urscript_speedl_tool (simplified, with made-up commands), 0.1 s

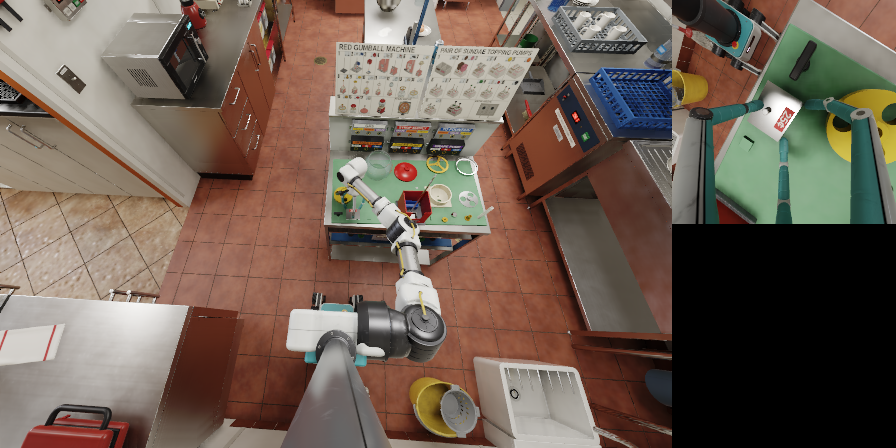R 91 1115 567, 0 96 -27, 2 27 96, 73, tips 0 -42 199, 37 21 200, -38 21 200. Base. Camera 2025, 0 92 40, 100 0 0

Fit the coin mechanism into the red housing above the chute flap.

speedl(in_tool([0.000, 0.000, 0.000, 0.00, 0.00, 0.00]), a=5)
rq_move(182)
set_thumb([0.000, 0.036, 0.000])
set_index([-0.027, -0.019, 0.000])
set_middle([0.028, -0.016, 0.000])
set_base([0.000, 0.000, 0.00])
